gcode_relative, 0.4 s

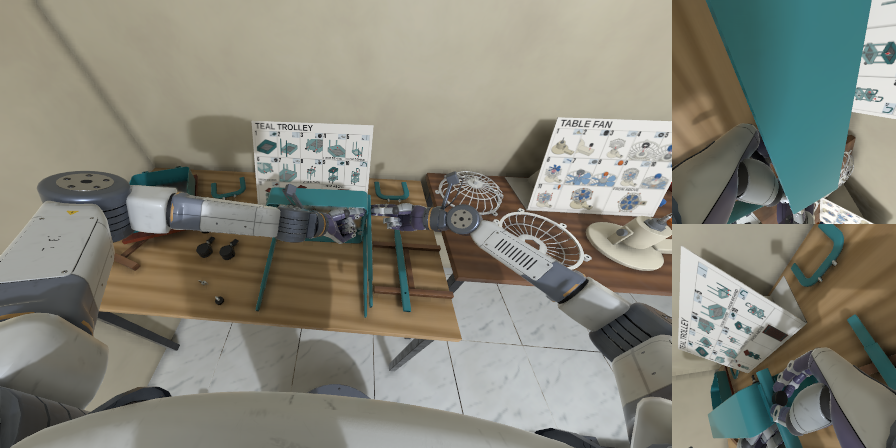R 582 -70 160, -2 100 0, 71 2 -71, 14, tips 14 32 125, 24 60 125, 6 62 125, -10 43 56, -22 41 51. L 567 -27 156, 47 -88 3, -22 -9 97, 0, tips 17 -38 125, 17 -51 125, 6 -44 64, -10 -43 57, -22 -41 52. Base. Head 5 49. Camera 127 6 618, 65 5 -76, 8 -100 0

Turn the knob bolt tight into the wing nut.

T1 G91 G1 X-0.1 Y-0.3 Z-0.6 A-1.1 B43.3 C-0.4 S0.0
T1 M100 (middle) 0.8 0.9 0.0
T2 M100 (middle) 0.0 0.0 1.3
